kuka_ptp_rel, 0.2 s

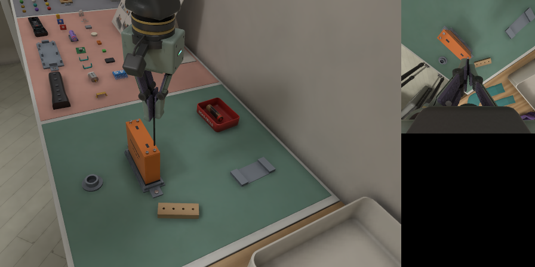R joints -53 112 75 108 65 96 75, 662 -43 208, 1 1 -100, 72 -69 0, 2. Torso joints 598. Base. Camera 499 -463 551, 40 63 -66, 88 -47 9

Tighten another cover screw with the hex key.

PTP_REL {A1 -0.41, A2 0.14, A3 0.06, A4 0.38, A5 -0.27, A6 -0.15, A7 -24.92}
GRIP(0.0)
